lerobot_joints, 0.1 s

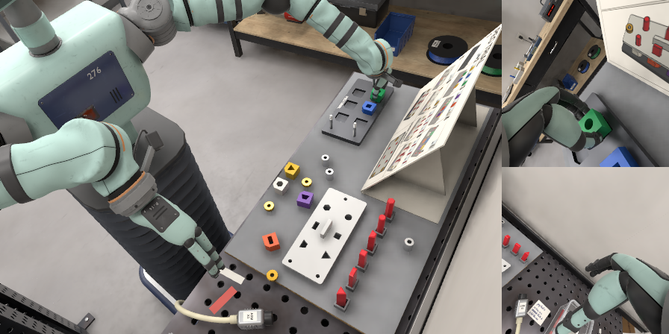R joints 114 58 -93 103 -122 80 -129, 525 -110 367, 0 0 -100, 100 0 0, 81, tips 13 -10 103, 18 89 104, 3 89 105. L joints 63 72 -97 55 100 -76 123, 434 636 51, -10 -10 -99, 11 -99 9, 29, tips 13 -19 104, 18 -60 105, 4 -61 105. Torso joints 340. Base. Camera 823 -190 866, -51 38 -78, 75 64 -18
{"right_j1.pos": 114.2, "right_j2.pos": 57.5, "right_j3.pos": -93.3, "right_j4.pos": 102.6, "right_j5.pos": -122.1, "right_j6.pos": 79.8, "right_j7.pos": -129.4, "right_grip.pos": 100, "right_thumb_x.pos": 12.6, "right_thumb_y.pos": -10.3, "right_thumb_z.pos": 103.3, "right_index_x.pos": 17.8, "right_index_y.pos": 89.0, "right_index_z.pos": 104.3, "right_middle_x.pos": 3.4, "right_middle_y.pos": 89.5, "right_middle_z.pos": 105.3, "left_j1.pos": 62.6, "left_j2.pos": 71.6, "left_j3.pos": -97.4, "left_j4.pos": 55.2, "left_j5.pos": 99.5, "left_j6.pos": -75.9, "left_j7.pos": 123.5, "left_grip.pos": 36, "left_thumb_x.pos": 13.1, "left_thumb_y.pos": -18.7, "left_thumb_z.pos": 104.4, "left_index_x.pos": 18.0, "left_index_y.pos": -59.9, "left_index_z.pos": 105.1, "left_middle_x.pos": 4.0, "left_middle_y.pos": -60.7, "left_middle_z.pos": 105.1, "t1.pos": 339.9, "forward.pos": 0.0, "left.pos": 0.0, "turn_left.pos": 0.0}

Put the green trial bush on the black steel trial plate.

{"right_j1.pos": 114.2, "right_j2.pos": 57.5, "right_j3.pos": -93.3, "right_j4.pos": 102.5, "right_j5.pos": -122.1, "right_j6.pos": 79.8, "right_j7.pos": -129.4, "right_grip.pos": 100, "right_thumb_x.pos": 12.6, "right_thumb_y.pos": -10.2, "right_thumb_z.pos": 103.3, "right_index_x.pos": 17.8, "right_index_y.pos": 89.0, "right_index_z.pos": 104.3, "right_middle_x.pos": 3.4, "right_middle_y.pos": 89.4, "right_middle_z.pos": 105.3, "left_j1.pos": 62.3, "left_j2.pos": 71.6, "left_j3.pos": -97.6, "left_j4.pos": 55.2, "left_j5.pos": 98.4, "left_j6.pos": -74.9, "left_j7.pos": 124.1, "left_grip.pos": 17, "left_thumb_x.pos": 14.2, "left_thumb_y.pos": -35.7, "left_thumb_z.pos": 100.3, "left_index_x.pos": 17.7, "left_index_y.pos": -48.4, "left_index_z.pos": 102.4, "left_middle_x.pos": 3.3, "left_middle_y.pos": -55.1, "left_middle_z.pos": 103.3, "t1.pos": 339.9, "forward.pos": 0.1, "left.pos": 0.0, "turn_left.pos": 0.0}
